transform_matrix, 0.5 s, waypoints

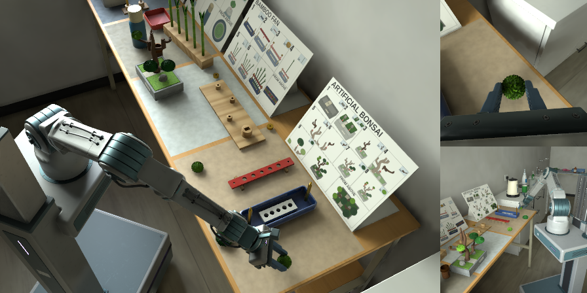R 27 -727 44, 14 -68 -72, -98 -21 1, 39. Base. Camera -539 -732 1214, 60 21 -77, 34 -94 1
matrix: 0.154 -0.979 0.137 0.027 -0.704 -0.205 -0.680 -0.727 0.694 0.008 -0.720 0.044; gripper: 0.039
base: 0.000 0.000 0.000

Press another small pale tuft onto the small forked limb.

matrix: 0.155 -0.978 0.137 0.026 -0.704 -0.206 -0.679 -0.725 0.693 0.009 -0.721 0.060; gripper: 0.030
